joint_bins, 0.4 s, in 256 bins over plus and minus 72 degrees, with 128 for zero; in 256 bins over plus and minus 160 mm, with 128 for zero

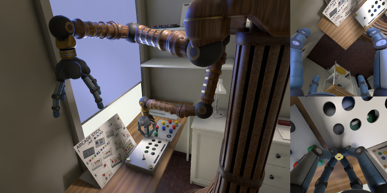R joints -92 24 92 96 -24 -94 -23, 532 -56 918, 0 1 -100, 93 36 0, 18, tips 0 -18 179, 20 0 179, 0 20 179, -18 0 179. L joints -27 98 80 118 -101 -95 -2, 526 488 1449, 0 0 -100, 0 -100 0, 195, tips 0 110 179, 110 0 179, 0 -110 179, -110 0 179. Torso joints 643. Base. Camera -27 914 1722, 45 -80 -39, -88 -47 -7

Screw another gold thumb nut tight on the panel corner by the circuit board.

132 148 144 128 110 139 189 5 128 128 128 128 128 128 128 128 128 128 128 128 128 128 128 128 128 128 128 255 128 128 128 128 128 128 128 128 128 128 128 128 128 128 128 128
